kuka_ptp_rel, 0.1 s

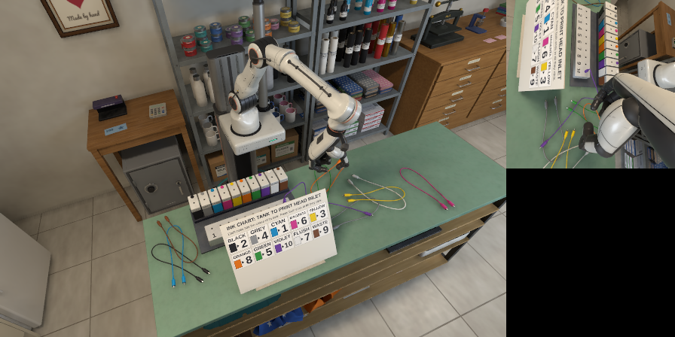R joints -16 26 77 -35 106 106, 635 170 1126, 19 44 -88, -53 -70 -47, 17, tips 24 39 155, 24 94 156, 9 62 105, -14 57 94, -30 55 84. Torso joints 584. Base. Camera 1249 -347 1960, -66 20 -73, 36 93 -7

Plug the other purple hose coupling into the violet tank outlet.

PTP_REL {A1 -2.53, A2 -0.30, A3 0.73, A4 -2.18, A5 -3.30, A6 0.88}
